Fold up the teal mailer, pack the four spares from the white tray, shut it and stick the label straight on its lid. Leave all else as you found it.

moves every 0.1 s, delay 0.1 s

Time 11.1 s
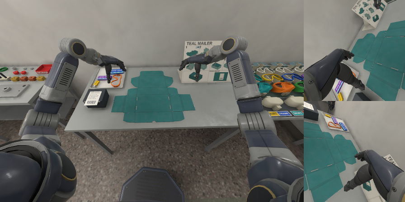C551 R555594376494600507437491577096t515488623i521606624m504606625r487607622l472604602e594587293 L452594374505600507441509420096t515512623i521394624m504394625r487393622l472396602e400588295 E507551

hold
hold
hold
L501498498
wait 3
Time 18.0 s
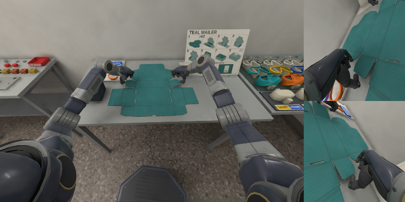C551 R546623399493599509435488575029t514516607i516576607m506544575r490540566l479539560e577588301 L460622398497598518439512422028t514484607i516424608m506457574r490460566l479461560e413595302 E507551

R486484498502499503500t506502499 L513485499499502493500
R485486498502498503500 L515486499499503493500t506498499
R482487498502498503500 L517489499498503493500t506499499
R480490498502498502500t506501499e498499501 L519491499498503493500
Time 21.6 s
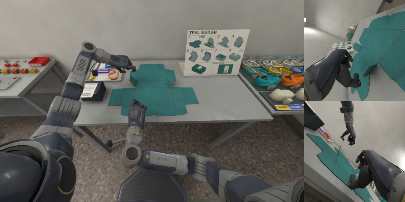C551 R486614328521564573484428568028t516517606i516576607m506544575r490540566l479539560e553627266 L467602392534586538406527521027t516482607i516424608m506457574r490460566l479461560e417586309 E507551

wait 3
R501500500
R502500500
hold
hold
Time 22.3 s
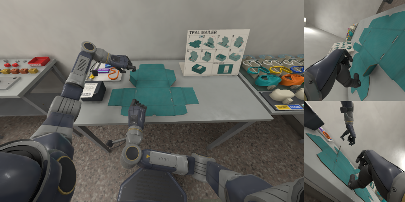C551 R486614328521565573484428568028t516517606i516576607m506544575r490540566l479539560e553627266 L467602392534586538406527521027t516482607i516424608m506457574r490460566l479461560e417586309 E507551

hold
Lt500501501i500499502
Lt501504507i500494509m500499510r500500503l500501501
Lt503513515i501483516m499491530r500501521l502504511
Lt500522515i502479514m498464546r498478548l500493535
Lt497523508i505480505m498442537r496446550l495461546
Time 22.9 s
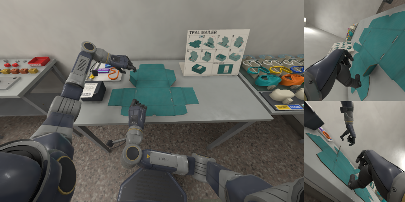C551 R486614328521564573484428568028t516517606i516576607m506544575r490540566l479539560e554627265 L467602392534586538406527521045t518492619i516410622m505453597r490462581l480464568e417586309 E507551

Lt498516502m499450518r498435529l491434528
Lt499507499i503495499m500472502r500461507l494449507
Lt500503499m500490499r501484498l498473494
Lr500493499l500491496
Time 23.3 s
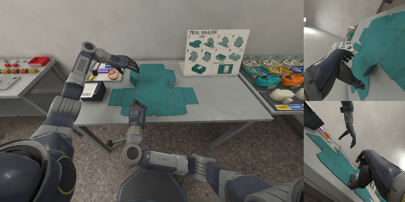C551 R486614328521564573484428568028t516517606i516576607m506544575r490540566l479539560e554627265 L467602392534586538406527521096t516511623i521394624m504396625r487399623l472403606e417586309 E507551

hold
Ll500498499
Ll500499499
hold
hold
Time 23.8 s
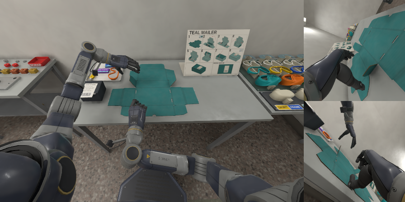C551 R486614328521564573484428568028t516517606i516576607m506544575r490540566l479539560e554627265 L467602392534586538406527521096t515512623i521394624m504394625r487393622l472396603e417586309 E507551

hold
hold
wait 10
R500504500 L497508499t500486502i500513502m500508501r500508500l500507504
R500507502 L494516499t500482502i500517502m500513501r500512500l500511505e497503497
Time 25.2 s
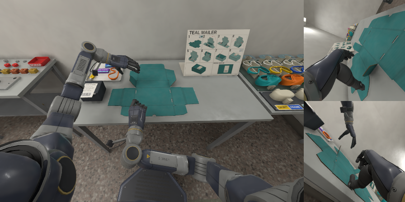C551 R486614328521564573484428568028t516517606i516576607m506544575r490540566l479539560e553627265 L467602392534586538406527521096t515512623i521395624m504394625r487393622l473399604e417586309 E507551

R501509501 L496518499t500484501i500514501m500512500r500511500l500512504
R501508500 L501516499t500488500i500510500m500511500r500511500l500512502
R501506499e502500501 L504515499t500488500i500510500m500511500r500511500l500511500
R501505499 L504514499t500487500i500510500m500512500r500511500
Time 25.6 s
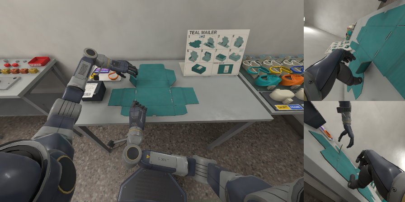C551 R486618329521564573484428568028t516517606i516576607m506544575r490540566l479539560e554628264 L466610392534586538406527521064t515491625i521414626m504410626r487409622l473417610e417589308 E507551

R501503499 L503511498t500489500i500511500m500512500r500511500l499508499
R500502499 L503507499t500491500i500512500m500512500r500512500l500511500
L502503499t500491500i500512500m500513500r500512500l500505500
L501501499t500498500i500507500m500508500r500512500l500505500
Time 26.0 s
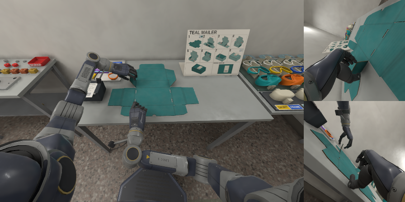C551 R486619329521564573484428568028t516517606i516576607m506544575r490540566l479539560e555628264 L467615392534586538406527521032t515476625i521431626m504428626r487426622l473430609e418591307 E507551

Lt500497500i500504500m500506500r500506500
Lt500498499i500503499m500501499r500504499
Lt500497500i500505500m500504500r500504500l500503500
Lt500496500i500506500m500505500r500506500l500505500
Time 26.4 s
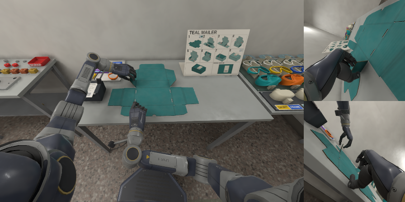C551 R486619329521564573484428568028t516517606i516576607m506544575r490540566l479539560e555628264 L467615392534586538406527521024t515473624i521436625m504433625r487434622l472432609e418591307 E507551

Lt500496500i500505500m500505500r500505500l500505500
Lt500495500i500507500m500506500r500506500l500505500
Lt500496500i500506500m500505500r500506500l500505500
Lt500496500i500506500m500505500r500506500l501505500
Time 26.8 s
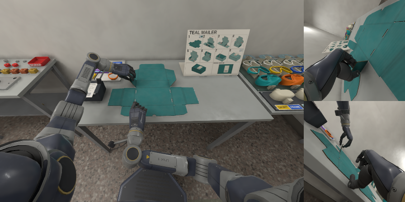C551 R486619329521564573484428568028t516517606i516576607m506544575r490540566l479539560e555628264 L467615392534586538406527521010t515468624i521444626m504441626r487442622l472439609e418591307 E507551

Lt500495500i500506500m500506500r500506500l501506500
Lt499495500m500506500r500505500l500505500
Lt499500500i500502499m500506500l500504500
Lt500494498i499505498m500500499r500505500l500506500
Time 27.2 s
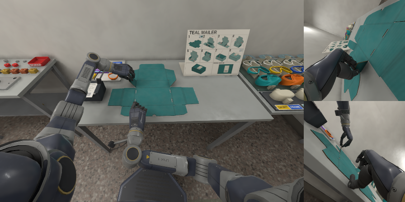C551 R486619329521564573484428568028t516517606i516576607m506544575r490540566l479539560e555628264 L467615392534586538406527521003t515465625i521447626m504447626r487448622l472445609e418591307 E507551

Lt501489496i499508497m500500498
Lt501485494i499510496m500500498
Lt501487495
Lt501487496i499511496m500501500r500501499
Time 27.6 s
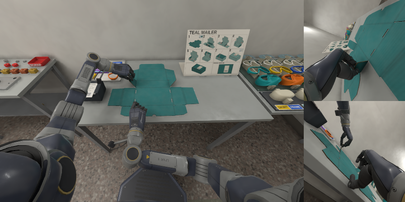C551 R486619329521564573484428568028t516517606i516576607m506544575r490540566l479539560e555628264 L467615392534586538406528521000t516463624i521447626m504448624r487452622l472451609e418591307 E507551

Lt501488496i499512496
L501499499
L502499499
L503497499
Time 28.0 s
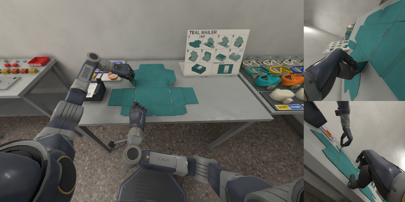C551 R486619329521564573484428568028t516517606i516576607m506544575r490540566l479539560e555628264 L467615392534586538406528521000t516463624i522447626m504449624r487453621l472451609e418591307 E507551

L503494499
L504486499
L506477499
L506473498t501488496m500501499r501502499
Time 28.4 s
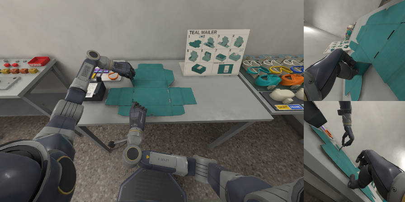C551 R486619329521564573484428568028t516517606i516576607m506544575r490540566l479539560e555628264 L469609392534586538406527521000t516462624i522448626m504449624r487452621l472451609e418589308 E507551

R501499500 L505475498
R501500508 L503485499
R500500518
R500499520
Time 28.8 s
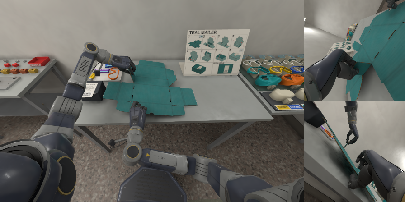C551 R486620333521564573484428568028t516517606i516576607m506544575r490540566l479539560e555627266 L470603392533586538406527521000t516462624i522448626m504449623r488452621l472451609e418587310 E507551

R500499518 L501500499
R501499510 L499505498
L497511498
L496514499
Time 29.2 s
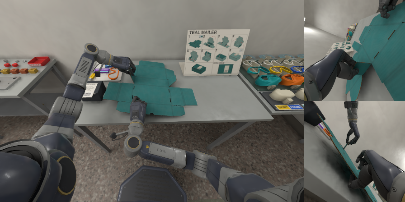C551 R486619338521565573484428568028t516517606i516576607m506544575r490540566l479539560e554626268 L469606391534586538406527521000t516462624i522448626m504449623r488453621l472451609e418588309 E507551

L497513499
L499508499
hold
Rt500501500
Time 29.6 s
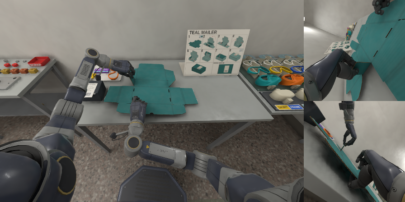C551 R486619338521564573484428568028t516518607i516576607m506544575r490540566l479539560e555626268 L468610392534586538406528521000t516462624i522448626m504449623r488453621l472451609e418590308 E507551

hold
Lt501491497i499509496m500501500
Lt500497499i500503499m500501500r500501500
Rt499500500 Lt500501500i500499500m500499500r500499500l500499500
Lt500502500i500498500m500497500r500497500l500497500
Rt500499500 Lt500503500i500497500m500496500r500496500l500496500
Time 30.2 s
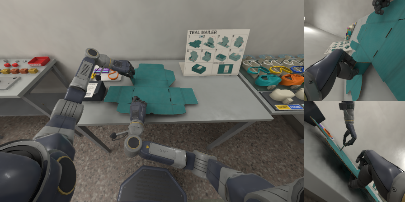C551 R486619338521564573484428568028t516518607i516576607m506544575r490540566l479539560e555626268 L468610392534586538406527521001t516464624i522447626m504449623r488453621l472450609e418590308 E507551

Rt500499500 Lt500504500i500496500m500495500r500495500l500495500
Lt500512500i499486499m500487501r500484500l500480500
Lt500519500i499479499m500479501r500473501l499477500
Lt499524501i499476500m500477502r500471501l501478501
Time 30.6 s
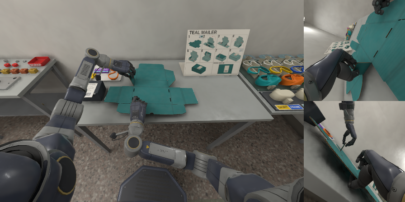C551 R486619338521564573484428568029t516517607i516576607m506544575r490540566l479539560e555626268 L468609392534586538406527521020t516473624i522437626m504438624r488440621l472436610e418590308 E507551

Rt500501499 Lt499526501i500473500m500477502r500473500l500476498
Lt500523500i500474500m500474501r500481500l500479496
Lt500519498i500478498m500475500r500480499l501483494
Ll500488494
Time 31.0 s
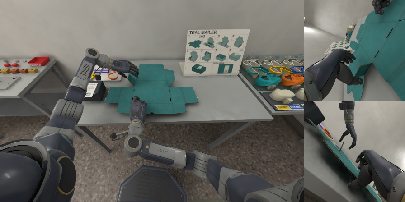C551 R486619338521564573484428568028t516518606i516576607m506544575r490540566l479539560e555626268 L468609392534586538406527521086t515504625i521401626m504405626r488407622l472406607e418590308 E507551

Lm500493499r500491499l500492496
Lr500495500l500497498
Ll500499500
Rt500499500 L500499497499500500500l500499500
